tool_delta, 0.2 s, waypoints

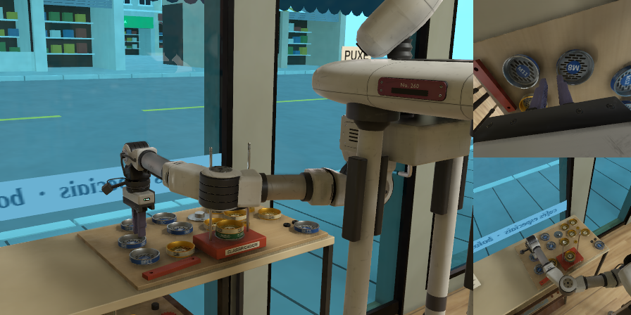R -269 510 1349, 1 100 -1, -58 1 81, 20. Base. Camera 583, 0 21 98, 100 -1 0

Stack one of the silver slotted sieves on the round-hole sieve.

R500507504499501500500 B500500500
